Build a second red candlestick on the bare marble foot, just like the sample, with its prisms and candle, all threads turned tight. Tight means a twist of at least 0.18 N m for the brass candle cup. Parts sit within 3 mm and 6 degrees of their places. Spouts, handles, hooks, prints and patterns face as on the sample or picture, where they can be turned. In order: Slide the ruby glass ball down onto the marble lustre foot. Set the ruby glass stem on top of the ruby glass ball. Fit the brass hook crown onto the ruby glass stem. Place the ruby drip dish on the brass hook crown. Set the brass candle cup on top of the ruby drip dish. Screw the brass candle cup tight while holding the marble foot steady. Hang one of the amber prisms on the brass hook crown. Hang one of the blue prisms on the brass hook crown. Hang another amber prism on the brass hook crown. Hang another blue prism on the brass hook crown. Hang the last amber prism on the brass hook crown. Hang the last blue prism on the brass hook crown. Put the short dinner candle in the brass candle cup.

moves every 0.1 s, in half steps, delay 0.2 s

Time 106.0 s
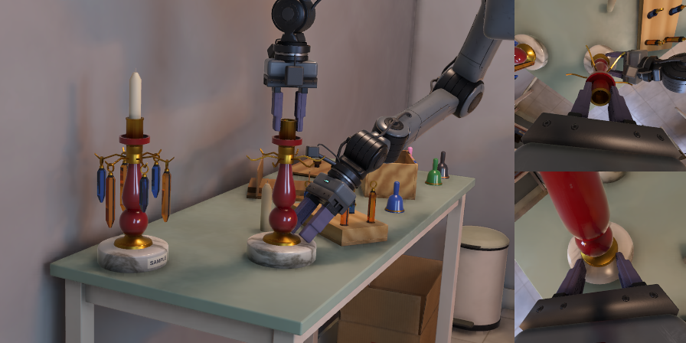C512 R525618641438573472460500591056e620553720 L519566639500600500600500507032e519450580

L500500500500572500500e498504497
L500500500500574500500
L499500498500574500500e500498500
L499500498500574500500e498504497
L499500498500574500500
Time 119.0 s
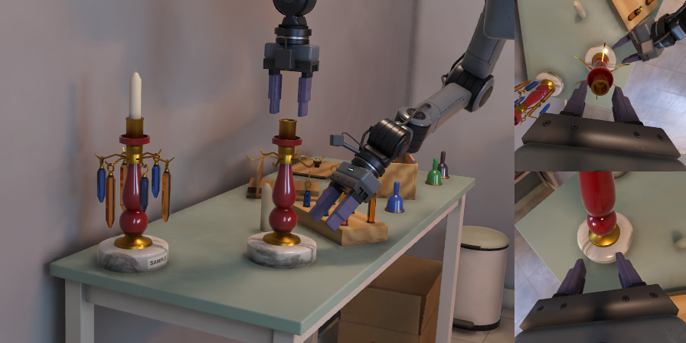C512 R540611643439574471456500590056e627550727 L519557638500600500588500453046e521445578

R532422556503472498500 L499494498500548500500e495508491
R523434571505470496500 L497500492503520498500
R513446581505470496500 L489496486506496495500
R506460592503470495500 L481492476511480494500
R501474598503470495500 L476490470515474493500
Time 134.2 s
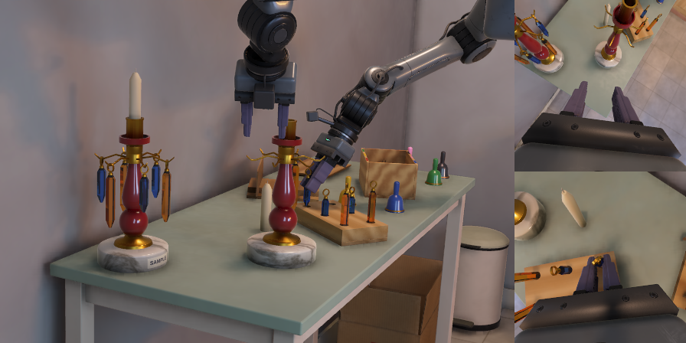C512 R535609706449582476457500590015e634525755 L506558588503584554600500493046e551475497

R458458482500468500500
R451464480500464500500
R446466477500464500500
R445468475500466500500
R446470471500466500500
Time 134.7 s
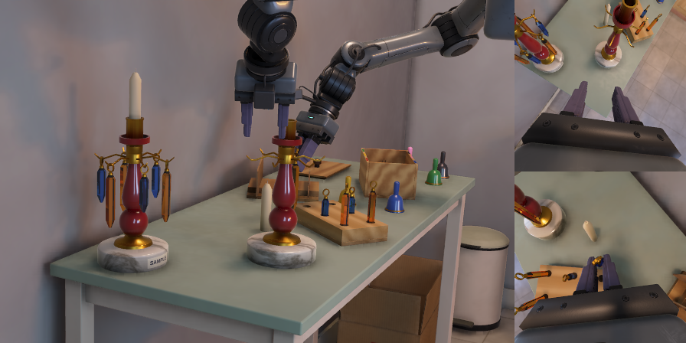C512 R525597702457582463434500575015e623521756 L506558588503584554600500494046e551475497

R450472468500464500500
R452472464500464500500
R453472460500466500500
R460476453500466500500
R463480447500464500500
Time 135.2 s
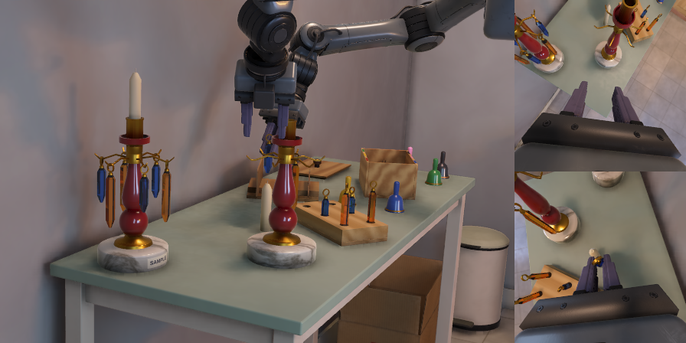C512 R510589693472582450413500549015e602519749 L506558588503584554600500494046e551475497

R469486441500464500500
R473490437500466500500
R481496434500466500500e425460444
R486502434500466500500e429452442
R490506439500468500500e439458439
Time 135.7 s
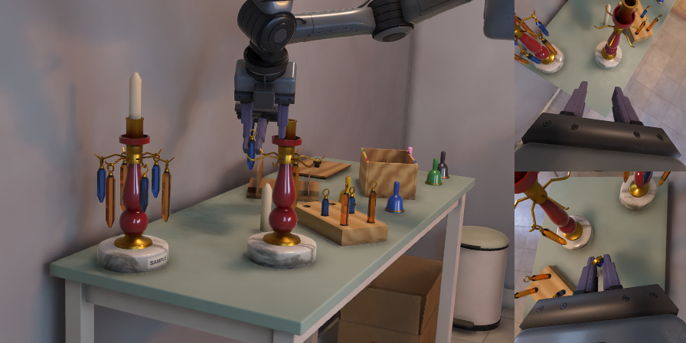C512 R502585677490582444401500517015e580513736 L506558588503584554600500493046e551475497

R498510443500470500500e449464441
R504508453500474500500e464472452
R508506465500480500500e476480466
R509506475500488500500e484488480
R506504485500492500500e493490488
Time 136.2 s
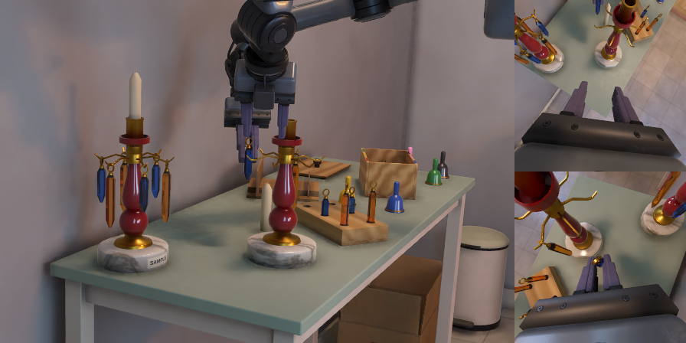C512 R500586662505582443400500490015e564503720 L506558588503584554600500493046e551475497

hold
hold
R500500500
hold
hold
hold
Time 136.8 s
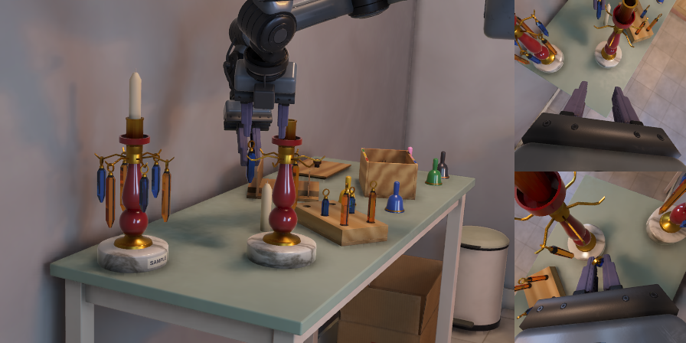C512 R502587659509582444401500484015e562500717 L506558588503584554600500493046e551475497

hold
R512502486
R522504473501500502500
R523508471
R520510477
R516512482
R512512486
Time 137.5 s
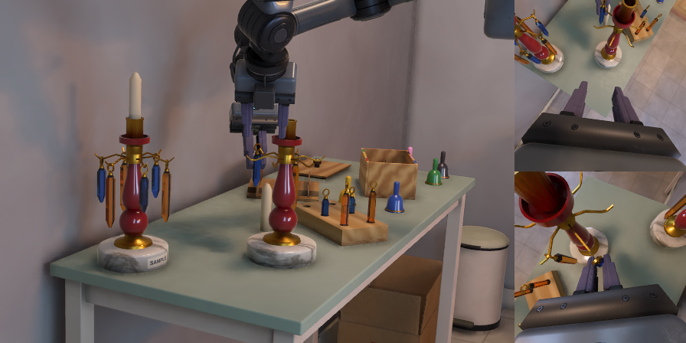C512 R505588654509583444401499484015e564502719 L507558588503584554600500493046e551475497

R509510488
R505508491
hold
hold
hold
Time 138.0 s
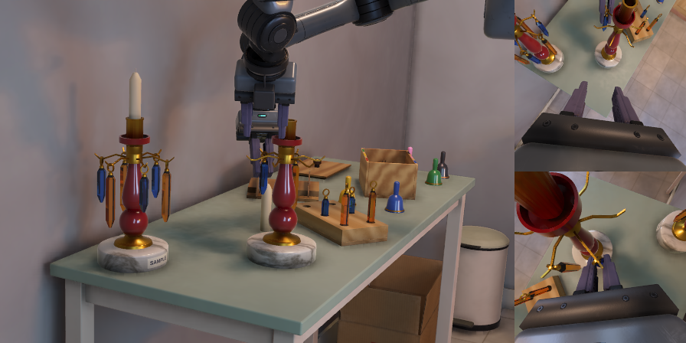C512 R508591650509582444401500484015e565505719 L506558588503584554600500493046e551475497

R500500500500500500521
hold
hold
hold
hold
hold
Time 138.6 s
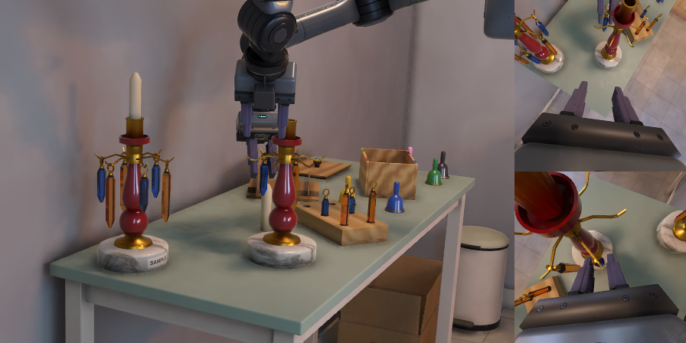C512 R508591650509582444401499484033e565505719 L506558588503584554600500493046e551475497

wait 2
R498482514 L512508519500494500490
R497462528500502500500 L525518539500486500500
R496448544500510500500 L537526560501482502500
R498448550500520500500 L545530574503478500500
R505466558500528500500 L553526583503474500500
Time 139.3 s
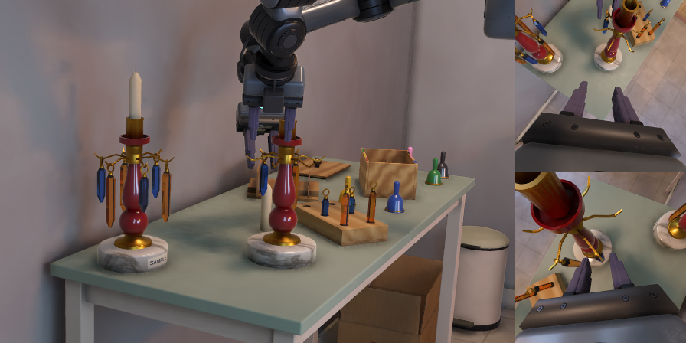C512 R508587653508582444401499484036e565503722 L509560592501584554600500498046e550475497

R516488562499534498500 L557520585501474502500e446504545
R523508561499536498500 L562516581500476500500e436502558
R523518561500538500500 L564514582502476499500e431508570
R526524559500538500500 L566512580503474500500e429518584
R526524559500536500500 L568512579501476502500e425522605
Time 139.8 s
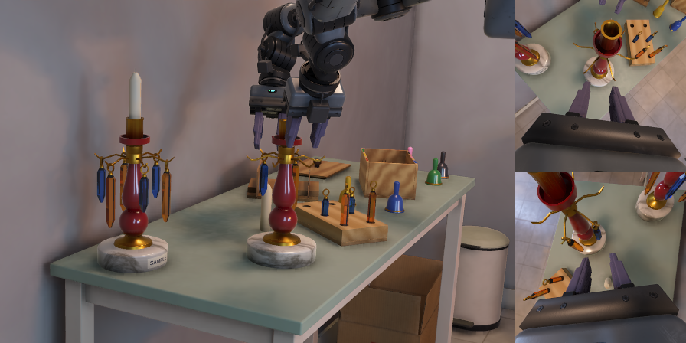C512 R511581671491582444401500515036e579502741 L525567616487583553597501523036e538477508

R525522557500534500500 L566516578501476502500e426524632
R524520553500532500500 L564522577501476502500e435534653
R520516545500526500500 L564530574500476500500
R516510536500520500500 L561538574500476500500
R507506525500514500500 L557546572501478502500
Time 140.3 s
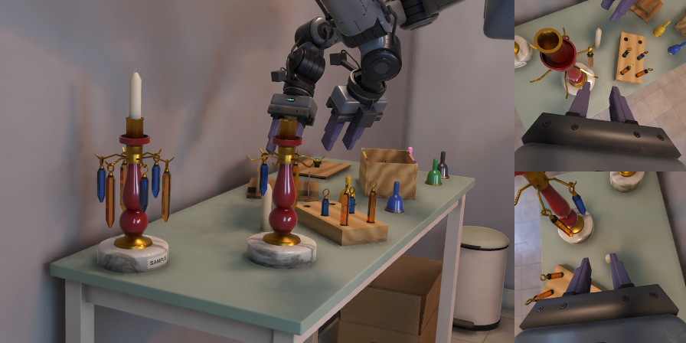C512 R517586685475583449410500544036e597507753 L542572636475583551590501543036e518484541

R507504515500508500500 L553554570501478502500
R502502506500504500500 L542562563502480499500
R501500502500502500500 L530566558502480499500
L515560542500484500500e539554559
L508550532500488500500e525530541
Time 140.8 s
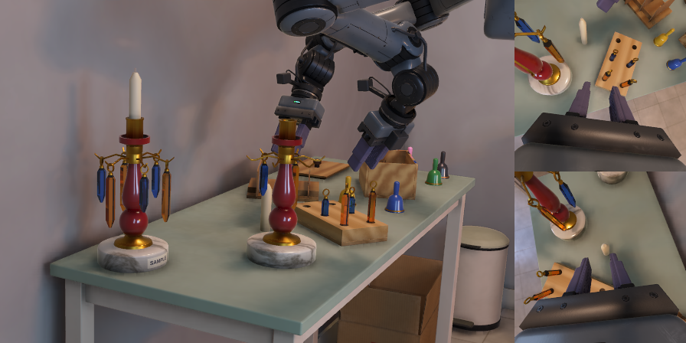C512 R520588691469583453416500555036e604507757 L558587657464582545578500562036e519504583

L498536520500492500500
L497522512500496500500
L498510504500498500500
hold
hold
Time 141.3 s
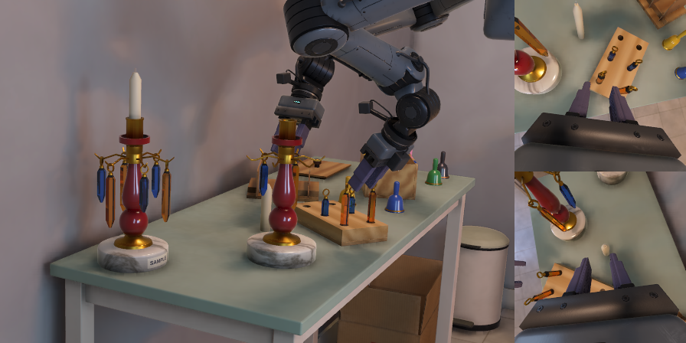C512 R520588691469583453416500555036e604507757 L559598664460582541572500569036e526513594

hold
hold
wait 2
L493514511
L486530518500502500500
L482534519
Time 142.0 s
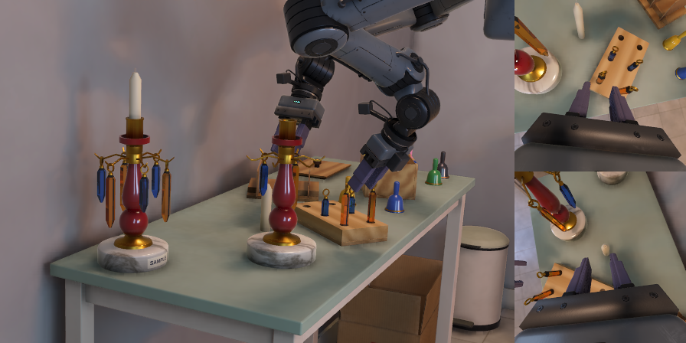C512 R520588691469583453416500555036e604507757 L559598664460582541572500569036e526513594

L484530518
L485528517
L487528516
L489522511500502500500
L492514506
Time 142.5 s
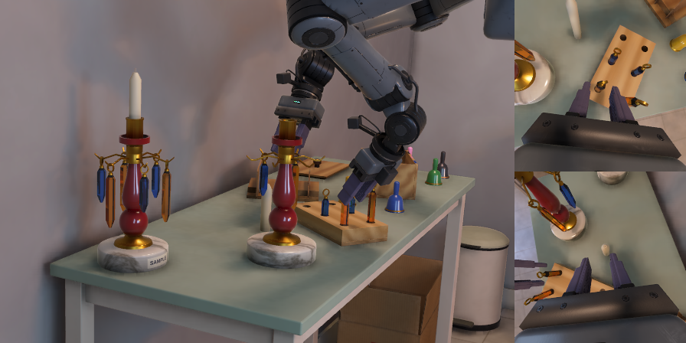C512 R520588691469583453416500555036e604507757 L554607669460582542573500569036e526509598

L497506502
hold
hold
L500500500500500500476
hold
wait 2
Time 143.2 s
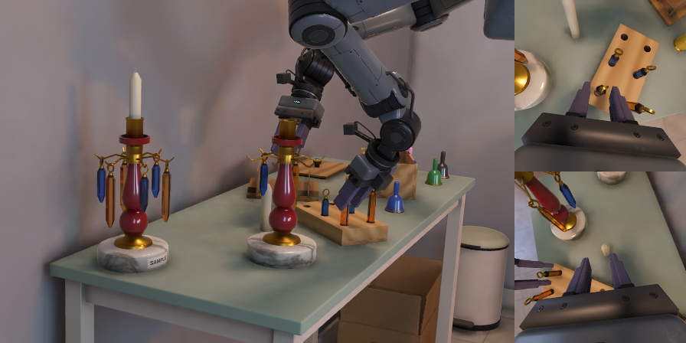C512 R520588691469583453416500555036e604507757 L553609670461582542573500568036e527509600

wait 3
L500500500500500500496
hold
hold
L500480500
L500460500
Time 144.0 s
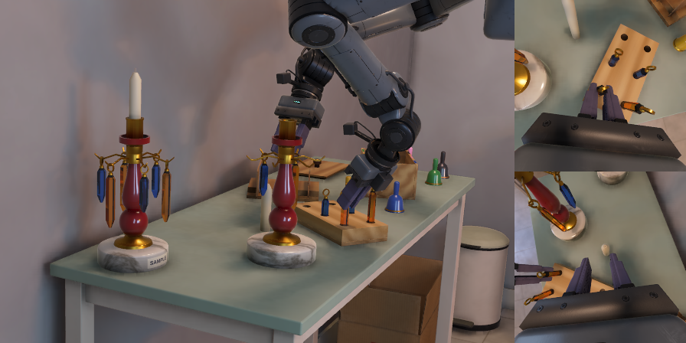C512 R520588691469583453416500555036e604507757 L553609670461582542573500568015e527509600

L499448498
L502442496500502500500
L506430485500510500500e482468481
L508422471500516500500
L505422455500518500500
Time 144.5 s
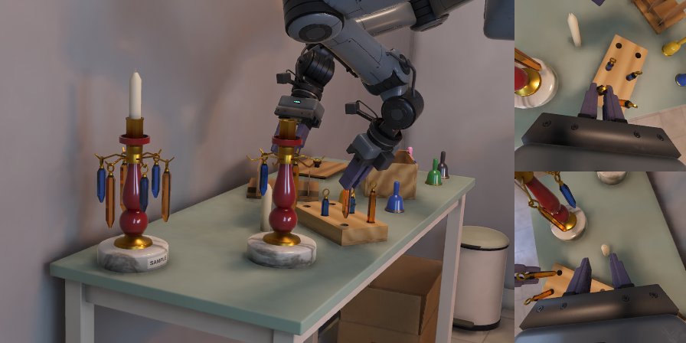C512 R520588691469583453416500555036e604507757 L553599670461582542574500567015e524507596

L506428439500520500500
L498442423500522500500
L487460413500522500500
L478480408500522500500
L471500405500524500500
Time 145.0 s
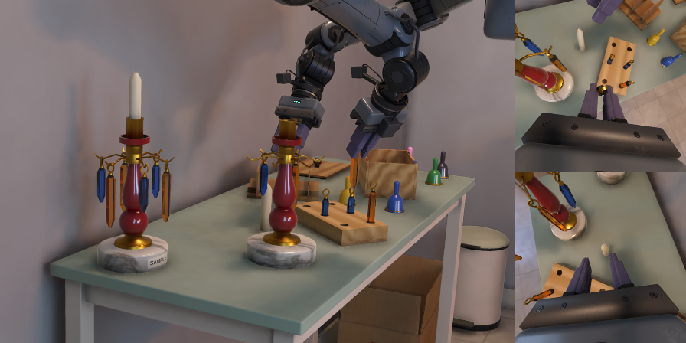C512 R520588691469583453416500555036e604507757 L554578653471582549586500551015e516492581

L467514409502524499500
L463522414502524499500e558510319
L461528421501522502500e576530335
L461532429501520502500e580530368
L461532447500520500500e560518417
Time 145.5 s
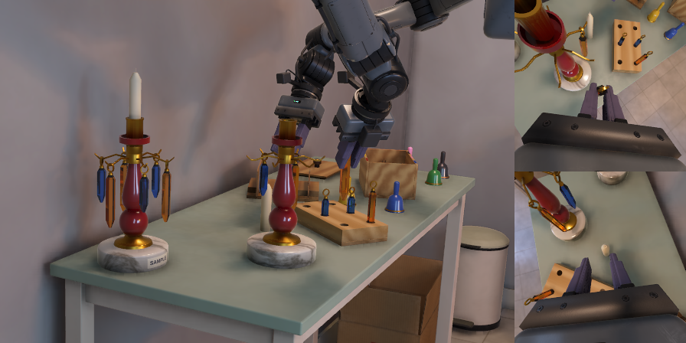C512 R520588691469583453416500555036e604507757 L545580628482582554595500531015e521486534

L461526467500516500500e538514457
L468518485500510500500e517506479
L481512492498506501500e506506495
L490504497498504501500e503504498
L497502500
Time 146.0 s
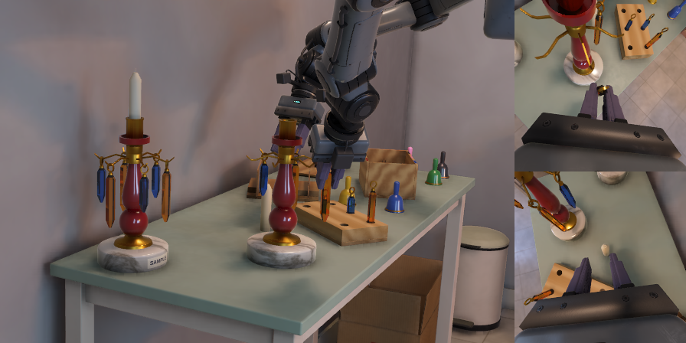C512 R520588691469583453416500555036e604507757 L536587618490582557598500517015e535491513

hold
hold
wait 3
L488502514
L478504527
L478506530
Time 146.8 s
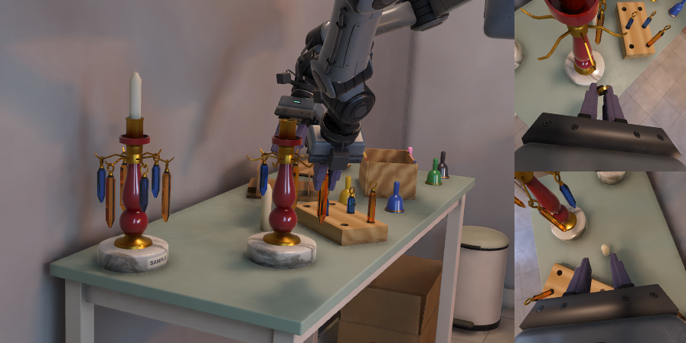C512 R520588691469583453416500555036e604507757 L535587618491582557599500516015e535491513

L481508525
L486510518
L488510514
L490510510
L493508508
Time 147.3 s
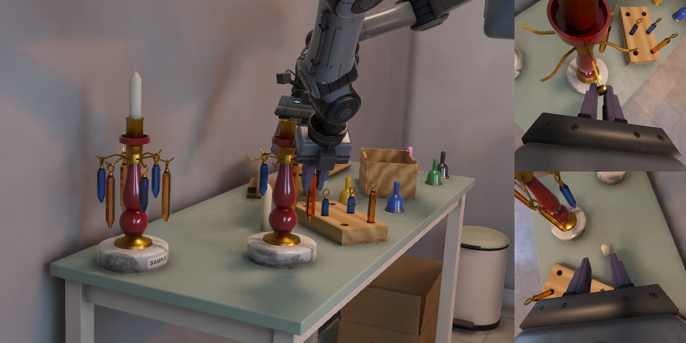C512 R520588691469583453416500555036e604507757 L530589625491582557599500516015e530493520

L497504502
hold
hold
L500500500500500500521
hold
hold
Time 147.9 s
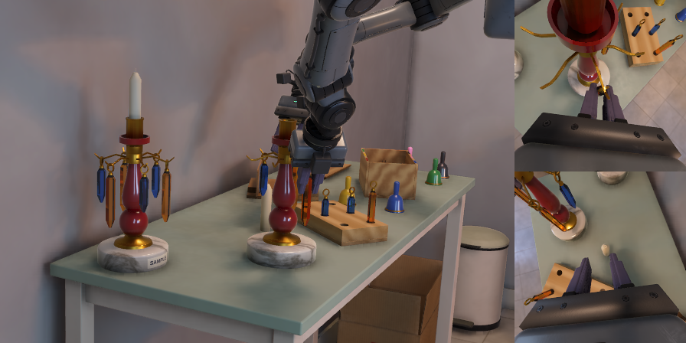C512 R520588691469583453416500555036e604507757 L528591626491582557599500516015e529494522

hold
hold
hold
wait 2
R505500519 L503484488
R513500539 L505462478
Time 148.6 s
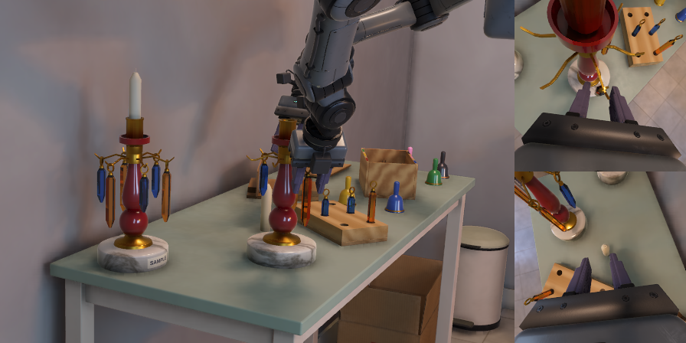C512 R520588691469583453416500555036e604507757 L528591626491582557599500516036e529494522

R518500555 L511440479500502500500
R521500562 L517424489e513458472
R519500559 L525424521502504499500e491460505
R514500547 L531432555502506499500e468474540
R509500534 L532446579501506502500e449482571
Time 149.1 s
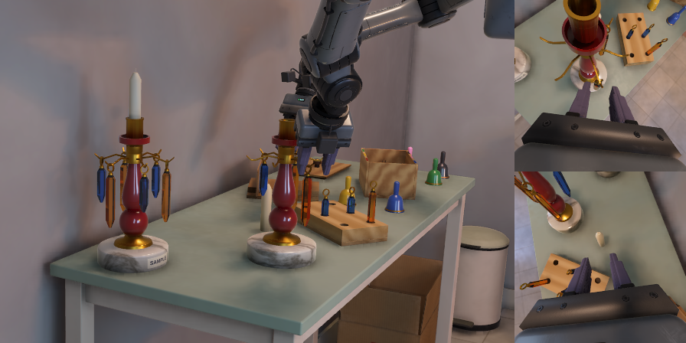C512 R523588702469583453416500555036e610505760 L531579622491582557599500515036e532487515

R506500521 L532460589501506502500
R505500509 L530478593500506500500
L528494597502506499500
L524516595502506499500
L519538589500506500500e478530604
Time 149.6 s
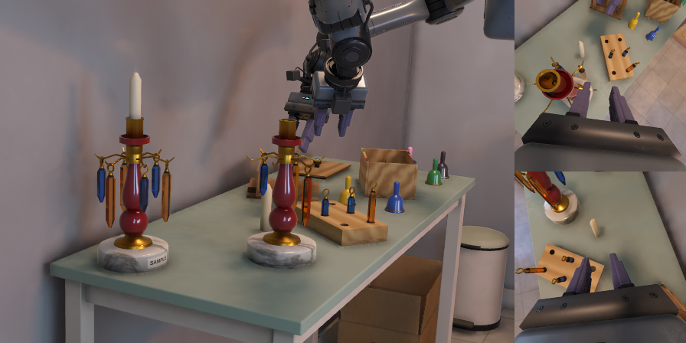C512 R526588710469583453416500555036e614503762 L539566643494581558600500510036e520483535

L515558577500506500500e491542591
L509574567503504500500e500552571
L503584556503504500500
L500588546501506502500
L497588538501506502500
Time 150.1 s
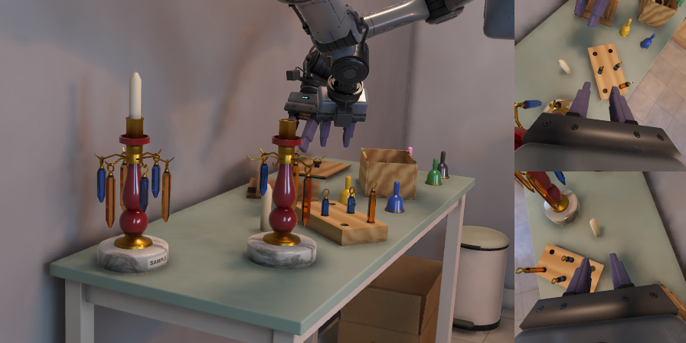C512 R526588710469583453416500555036e614503762 L544578666498581559600500505036e515492561

L496582534502504499500
L495566527502504499500
L496550521
L498536514501502502500
L501522507
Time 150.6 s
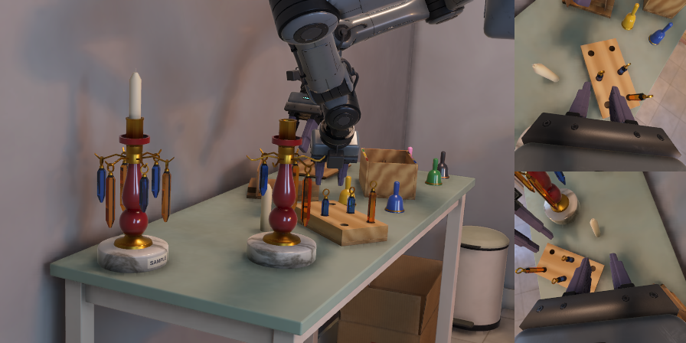C512 R526588710469583453416500555036e614503762 L544600677501580560600499500036e519507573

L500510503
hold
hold
hold
hold
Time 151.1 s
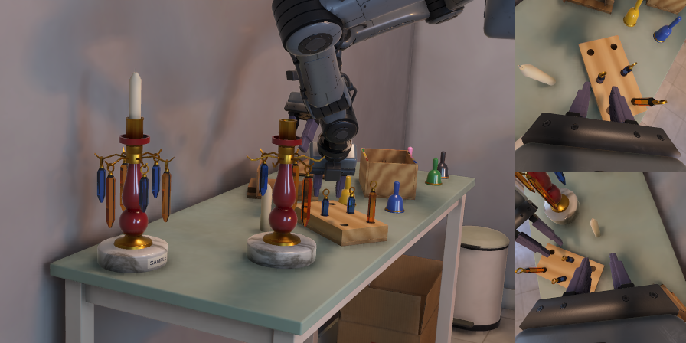C512 R526588710469583453416500555036e614503762 L544605680501580560600500499036e521511576

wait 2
L500514510500502500500
L499530521498504501500
L503536526497504500500
L501532524500504500500
L500530520
L499528518500502500500
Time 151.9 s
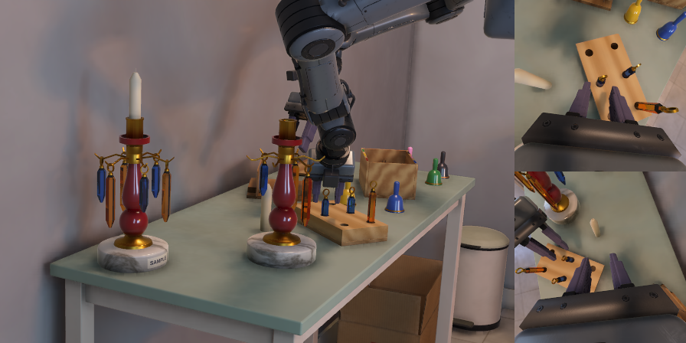C512 R526588710469583453416500555036e614503762 L544610683502581559600500497036e523513581

L501522517
L501514512
L501506504
hold
hold
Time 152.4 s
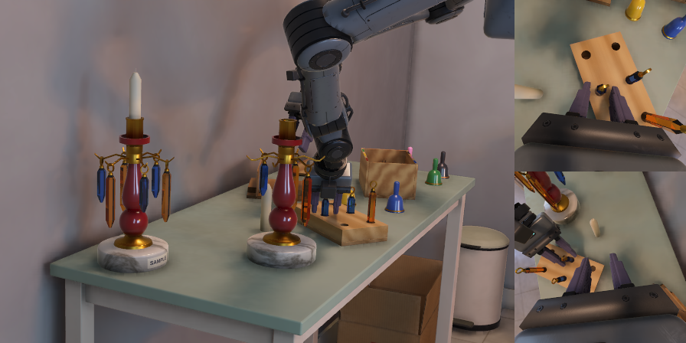C512 R526588710469583453416500555036e614503762 L544617688503580559600500495036e526518586

L500500500500500500476
hold
hold
hold
hold
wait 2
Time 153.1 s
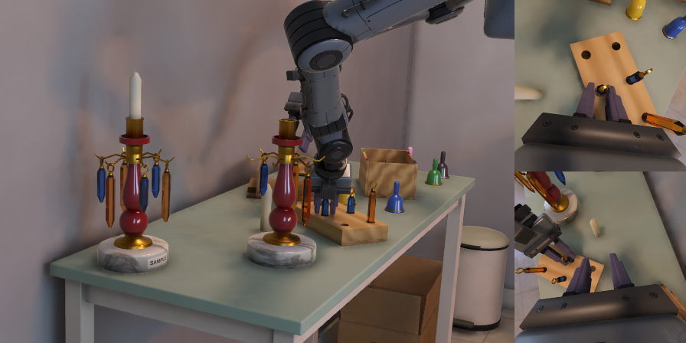C512 R526588710469583453416500555036e614503762 L544617688503580559600500495016e526518586

hold
L500480500500500500496
L500458500500498500500
L499446498500496500500
L500444497500490500500
R500500500 L501446489500480500500
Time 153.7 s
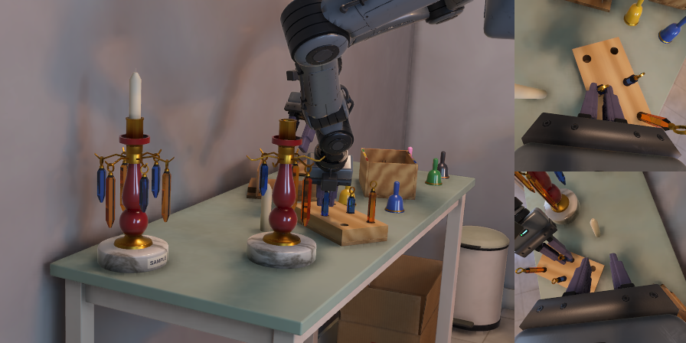C512 R526588710469583453416500555036e614503762 L544611688502580559600500496014e525515585

L504452482500470500500e488484481
L506458472500466500500e491490479
L507462464500464500500
L511468456500462500500
L513476452500462500500
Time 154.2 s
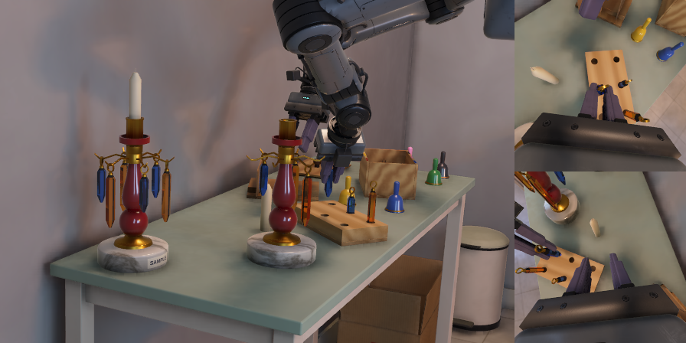C512 R526588710469583453416500555036e614503762 L545598683488580558598500520014e521510580

L514480450500464500500
L514482450500464500500
L515484448498462501500
L513486446497462500500
L512488444500462500500
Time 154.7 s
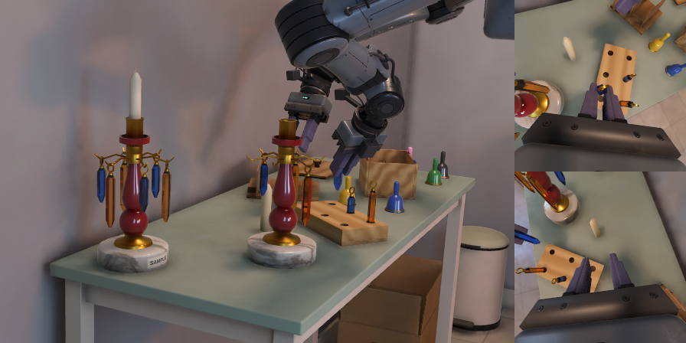C512 R526588710469583453416500555036e614503762 L548591669468580551585500553014e522515572

L509488444500464500500
L507490451500468500500
L501494453498470501500
L494496454498470501500e617582451
L487500452498468501500e579544455
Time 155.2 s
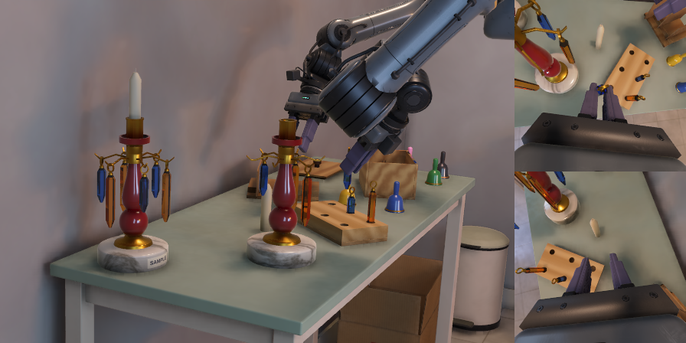C512 R526588710469583453416500555036e614503762 L551587655454580538563499578014e541539562

L478498456498470501500e552522466
L477500467500474500500e534514478
L478502479500480500500e520508490
L483502488500486500500e510504497
L491500495500492500500
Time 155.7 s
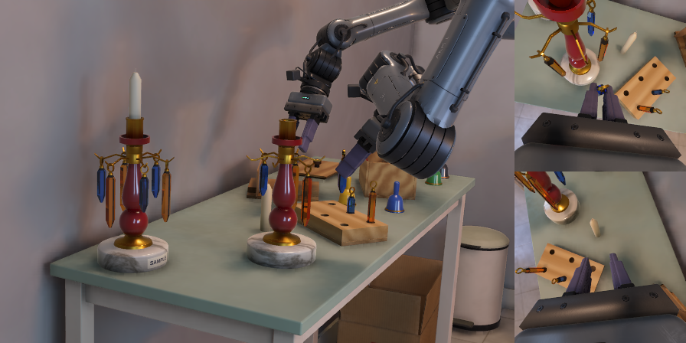C512 R526588710469583453416500555036e614503762 L546587644446580524540500592014e562553552

hold
hold
hold
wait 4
L483502498
L466506496
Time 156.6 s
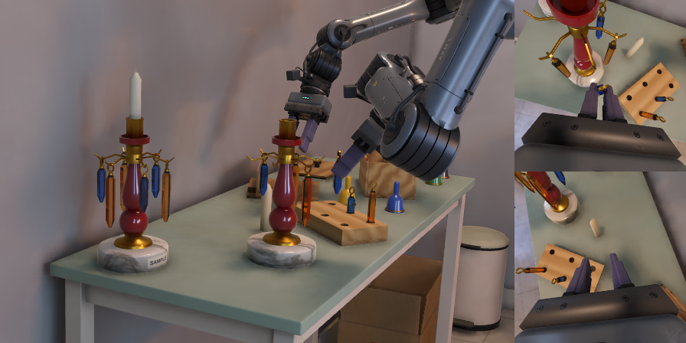C512 R526588710469583453416500555036e614503762 L545587643444581521535500594014e564553551

L462508494
L471508495
L479510496
L483512495
L485512497
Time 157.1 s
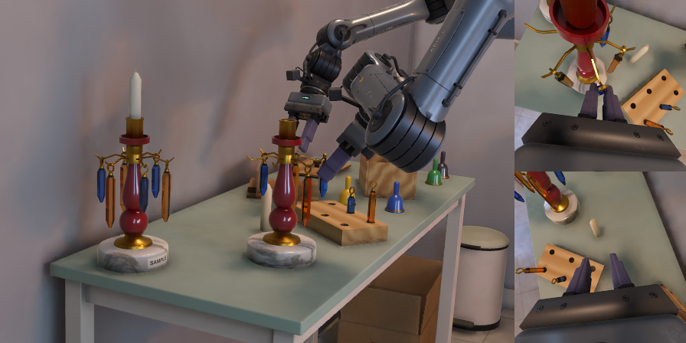C512 R526588710469583453416500555036e614503762 L537589642444580521535500594014e558550550

L490510497
hold
L500502500
hold
hold
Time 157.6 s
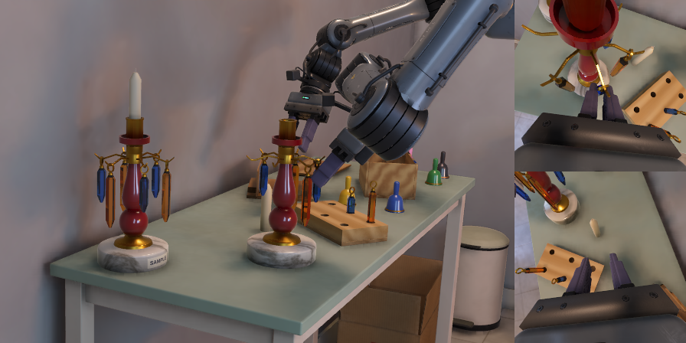C512 R526588710469583453416500555036e614503762 L534591641444581521535500594014e551545549

hold
hold
L501498502
hold
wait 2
L500500500500500500521
